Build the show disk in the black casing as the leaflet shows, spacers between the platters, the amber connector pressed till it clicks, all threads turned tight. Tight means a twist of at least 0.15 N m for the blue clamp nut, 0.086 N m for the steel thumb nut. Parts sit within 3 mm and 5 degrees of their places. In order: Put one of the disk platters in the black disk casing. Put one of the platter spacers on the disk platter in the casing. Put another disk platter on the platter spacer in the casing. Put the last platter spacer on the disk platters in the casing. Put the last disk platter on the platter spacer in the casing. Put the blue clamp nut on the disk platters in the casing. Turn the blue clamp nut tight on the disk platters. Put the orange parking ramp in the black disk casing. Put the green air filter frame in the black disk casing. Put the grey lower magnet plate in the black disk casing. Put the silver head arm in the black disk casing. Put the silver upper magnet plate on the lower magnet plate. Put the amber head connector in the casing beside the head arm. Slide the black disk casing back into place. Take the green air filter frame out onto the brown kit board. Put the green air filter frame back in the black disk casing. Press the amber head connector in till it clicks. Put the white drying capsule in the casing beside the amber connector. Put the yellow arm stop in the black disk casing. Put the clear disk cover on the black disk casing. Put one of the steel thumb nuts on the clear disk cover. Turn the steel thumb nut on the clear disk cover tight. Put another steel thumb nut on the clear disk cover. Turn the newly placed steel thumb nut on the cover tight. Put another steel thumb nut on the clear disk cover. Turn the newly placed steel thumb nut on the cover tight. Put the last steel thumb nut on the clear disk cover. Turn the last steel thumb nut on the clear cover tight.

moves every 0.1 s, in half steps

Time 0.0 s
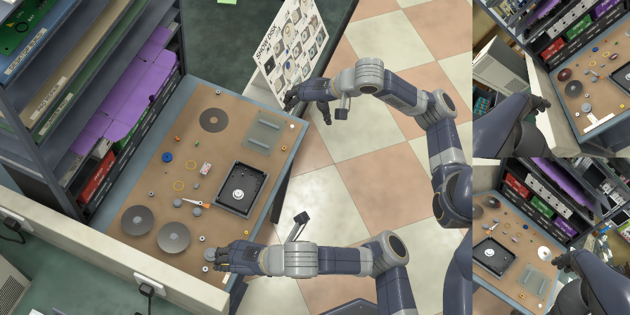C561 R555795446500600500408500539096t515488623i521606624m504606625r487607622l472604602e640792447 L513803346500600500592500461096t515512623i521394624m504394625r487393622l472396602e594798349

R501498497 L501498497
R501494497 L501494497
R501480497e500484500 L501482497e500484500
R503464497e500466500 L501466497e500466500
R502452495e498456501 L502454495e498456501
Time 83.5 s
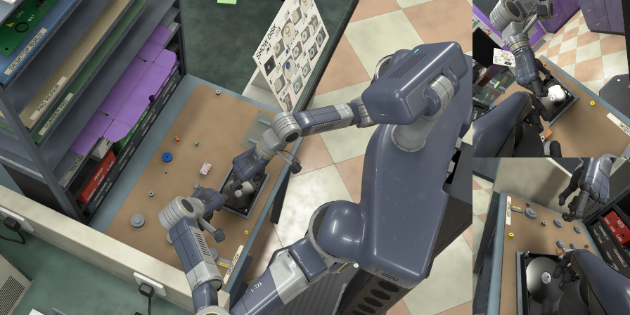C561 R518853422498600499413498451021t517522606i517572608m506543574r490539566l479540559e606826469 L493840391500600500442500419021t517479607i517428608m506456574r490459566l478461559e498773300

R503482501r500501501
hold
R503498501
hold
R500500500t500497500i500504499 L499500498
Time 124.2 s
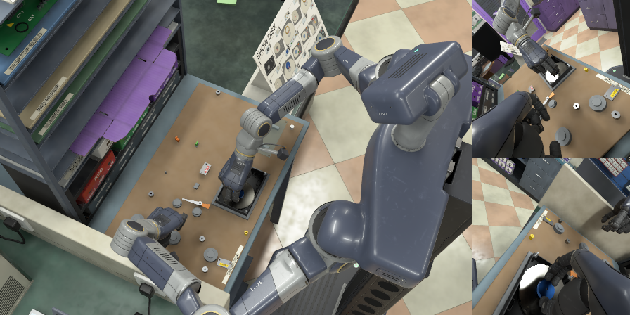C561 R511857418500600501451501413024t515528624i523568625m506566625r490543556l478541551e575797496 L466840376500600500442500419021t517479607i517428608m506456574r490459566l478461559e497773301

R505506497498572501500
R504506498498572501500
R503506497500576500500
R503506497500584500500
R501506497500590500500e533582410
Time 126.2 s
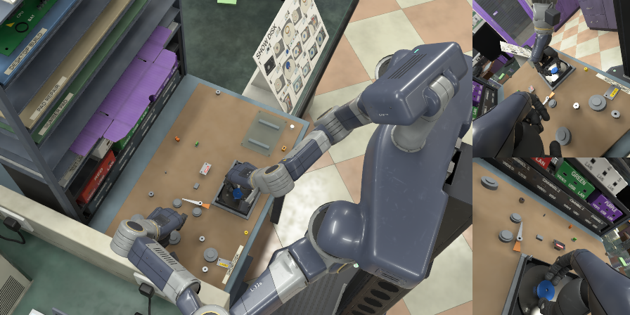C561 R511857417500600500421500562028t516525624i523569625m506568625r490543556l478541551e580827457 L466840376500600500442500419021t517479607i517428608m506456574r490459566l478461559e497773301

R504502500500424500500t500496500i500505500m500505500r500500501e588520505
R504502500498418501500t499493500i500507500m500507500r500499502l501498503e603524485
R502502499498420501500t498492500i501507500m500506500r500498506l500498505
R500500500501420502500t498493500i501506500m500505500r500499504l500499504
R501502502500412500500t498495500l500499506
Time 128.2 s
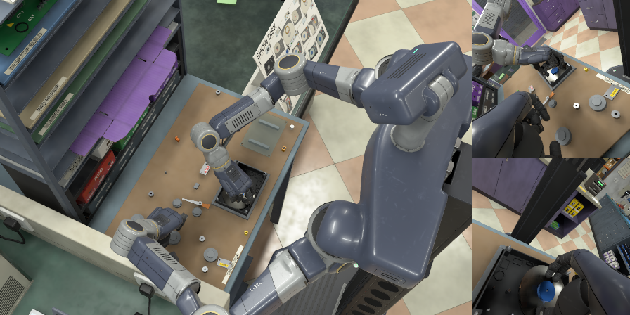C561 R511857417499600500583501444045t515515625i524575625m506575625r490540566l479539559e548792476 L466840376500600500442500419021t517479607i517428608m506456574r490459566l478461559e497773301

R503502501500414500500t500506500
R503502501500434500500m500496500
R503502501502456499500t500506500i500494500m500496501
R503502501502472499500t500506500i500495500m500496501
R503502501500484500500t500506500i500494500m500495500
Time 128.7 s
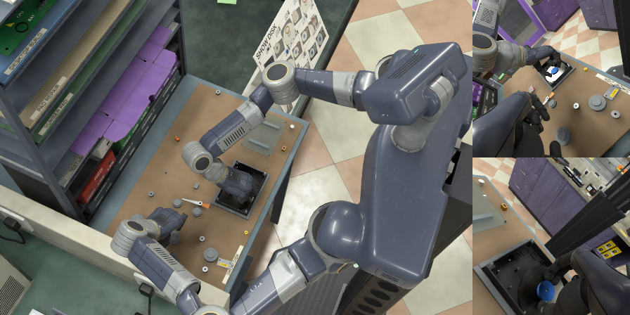C561 R511856417500600500599500488031t515522625i524568625m506568626r490540566l479539559e539787465 L466840376500600500442500419021t517479607i517428608m506456574r490459566l478461559e497773301

R503502501500492500500t500506500i500494500m500494500
R504504500t500507500i500494500m500494500
R504506500t500507500i499500500m500500499
R503508501503504501500t500508498i499497499m500497498
R503510501502512499500t501514496i499494498m500495497r500500498l500500498e503502501
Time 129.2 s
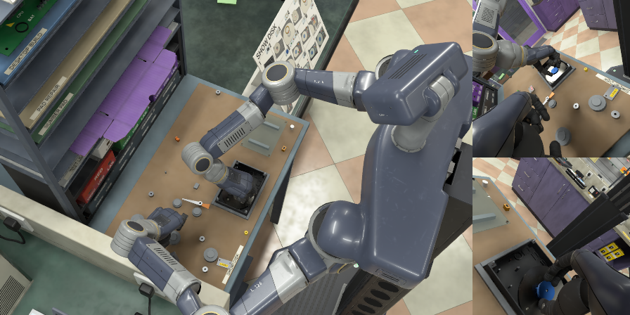C561 R511856417500600500599500488026t515525625i524566626m506566625r490540566l479539559e538786464 L466840376500600500442500419021t517479607i517428608m506456574r490459566l478461559e497773301

R503510501500524500500t502519494i499489497m500490497r500500497e507506510
R503510501500542500500m500491497l501500497e518514525
R504510500500574500500r500500497e538526549
R505510502500598500500t504518495m499491497r500500497l501501497e558536568
R503510503500608500500e576542573
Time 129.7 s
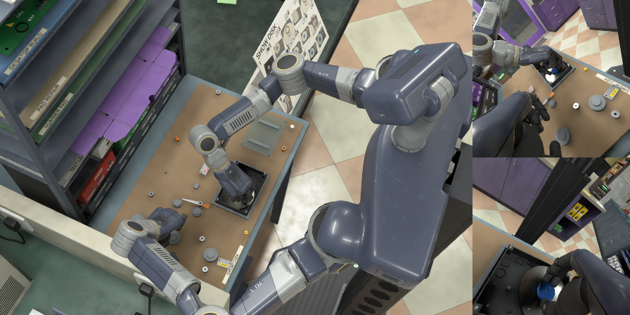C561 R511857417500600500580501440023t513526624i525564625m506565625r490540562l479539556e546790475 L466840376500600500442500419021t517479607i517428608m506456574r490459566l478461559e497773301

R503510501500608500500t506518495r500500497l500500498e584542567
R503510501500604500500l500500498e587538559
R503510501500598500500r500501497l500500498e588538547
R503510503498594501500e583534537
R503510503498588501500t506519495l500501498
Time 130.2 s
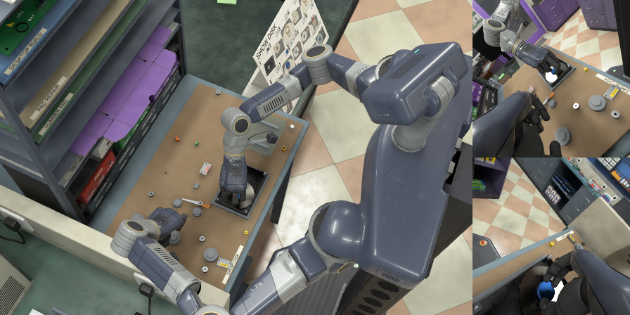C561 R511857417499600500491500400023t513526624i525564625m506565625r491541558l479540552e568799490 L466840376500600500442500419021t517479607i517428608m506456574r490459566l478461559e497773301

R503510503500582500500r499501499
R504510500499578498500
R504510500499576498500
R505510502500572500500t506518495r500501499l500501500
R504510500500572500500
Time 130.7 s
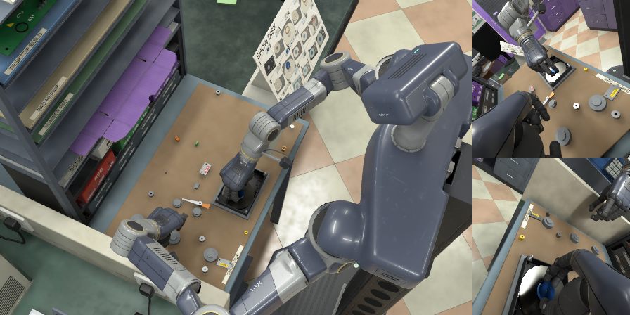C561 R511857417499600500429500430023t514527624i525565625m506565625r490542556l478541551e583807491 L466840376500600500442500419021t517479607i517428608m506456574r490459566l478461559e497773301

R504510500499576498500
R504510500499582498500
R504510500500588500500
R502510499502594499500
R502508499502596499500t508518496i497489497r500501499e512552387
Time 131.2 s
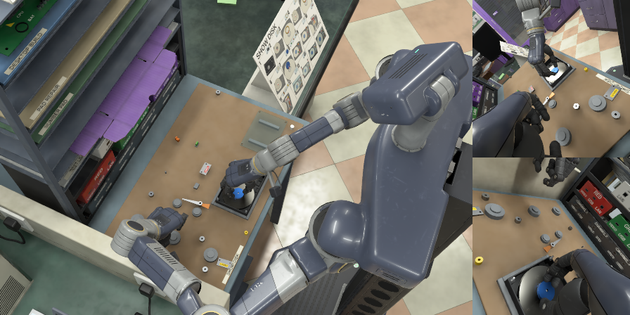C561 R511857417500600500400500493023t514526624i525564625m506564625r490542556l478542551e595826469 L466840376500600500442500419021t517479607i517428608m506456574r490459566l478461559e497773301

R504510500500590500500e488530417
R504510500500582500500e461510450
R503510501499582498500e437498468
R503510501500586500500e422490470
R504510498501570502500
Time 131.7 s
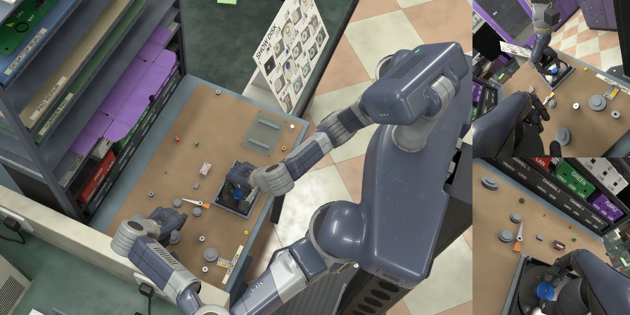C561 R511856417500600500429500570023t514526625i524565626m506564625r490543556l478542551e582828455 L466840376500600500442500419021t517479607i517428608m506456574r490459566l478461559e497773301

R504508498500538500500
hold
hold
hold
Re494496507
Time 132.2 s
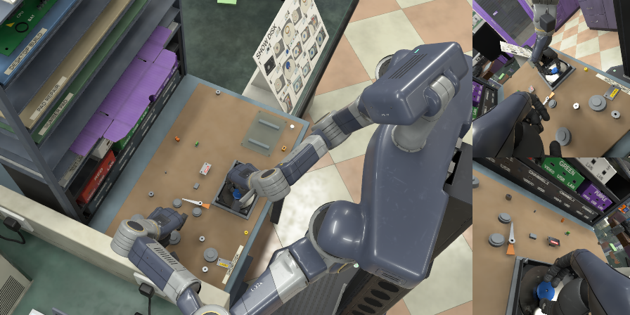C561 R511856417500600500436500577023t514526625i524565626m506564625r490543556l478542551e578827453 L466840376500600500442500419021t517479607i517428608m506456574r490459566l478461559e497773301

Re488492512
hold
hold
hold
R504506498500498500500t504511497i499493498m500495498
R504502498500492500500t501502500i500499500m500499500
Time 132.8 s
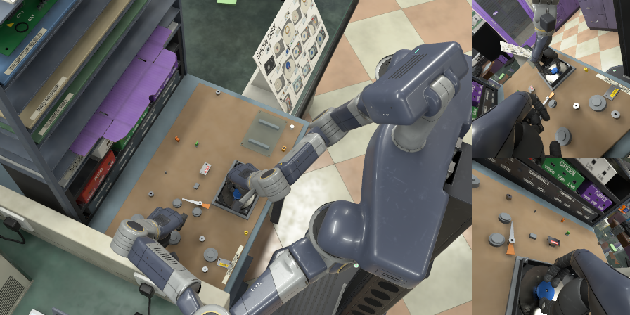C561 R511856417500600500435500576023t515526625i524565626m506564625r490543556l478542551e577826455 L466840376500600500442500419021t517479607i517428608m506456574r490459566l478461559e497773301

R504502498500482500500t500499500i500501500m500501500
R504502498500468500500t499497500i500502500m500503500
R504504500500444500500t500497500i500503500m500504500
R504504500498426501500t500494500i500507500m500506500r500499501l500499501e588518510
R504504500498420501500t500492500i500510500m500508500r500499502l500500503e599522490
